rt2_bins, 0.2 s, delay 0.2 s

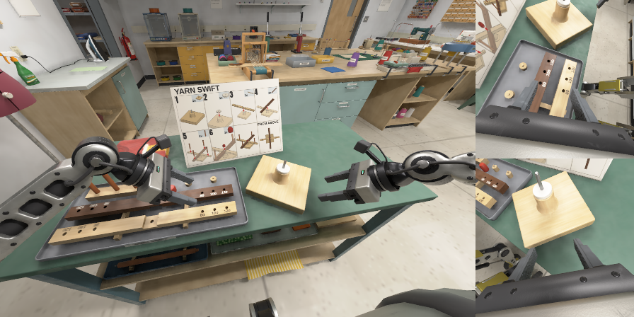R 345 -341 76, 46 43 -78, 68 -73 0, 72. L 400 53 108, 5 -63 -77, -100 -8 0, 64. Base. Head -13 43. Camera 121 -18 462, 72 -16 -68, -22 -98 0

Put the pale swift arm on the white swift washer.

0 128 128 128 128 128 128 88 123 163 123 130 128 121 107 128 128 128 128 128
